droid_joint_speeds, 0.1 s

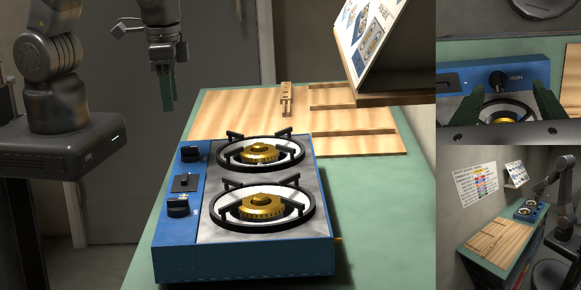R joints 11 23 103 0 54 -29, 427 -141 1018, 0 0 -100, -31 95 0, 62. Torso joints 499. Base. Camera 1037 -1394 1416, -36 87 -34, 93 35 -8

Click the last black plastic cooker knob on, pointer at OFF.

[-0.04, -0.35, 0.04, 0.00, 0.30, 0.04, 0.28, 0.000, 0.000, 0.000, 0.00]
